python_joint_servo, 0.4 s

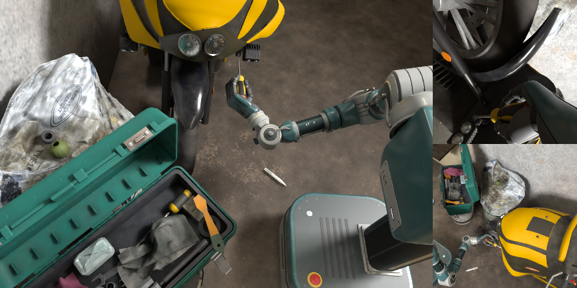R joints -16 33 -11 104 -77 -74 12, 401 -458 529, -3 -99 16, 100 -1 10, 17, tips 17 29 124, 22 64 125, 4 58 123, -12 58 122, -28 60 110. Torso joints 356. Camera 434 270 1361, 3 -50 -86, -100 -7 0
arm.servo_j([-0.279, 0.570, -0.201, 1.818, -1.346, -1.289, 0.213])
arm.gripper.move(0.017)
arm.move_thumb(0.017, 0.029, 0.124)
arm.move_index(0.022, 0.064, 0.125)
arm.move_middle(0.004, 0.058, 0.123)
arm.move_ring(-0.012, 0.058, 0.122)
arm.move_little(-0.028, 0.060, 0.110)
torso.move(0.356)

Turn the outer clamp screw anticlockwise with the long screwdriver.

arm.servo_j([-0.178, 0.493, -0.230, 1.628, -1.623, -1.470, 0.797])
arm.gripper.move(0.003)
arm.move_thumb(0.020, 0.063, 0.110)
arm.move_index(0.021, 0.045, 0.118)
arm.move_middle(0.005, 0.052, 0.121)
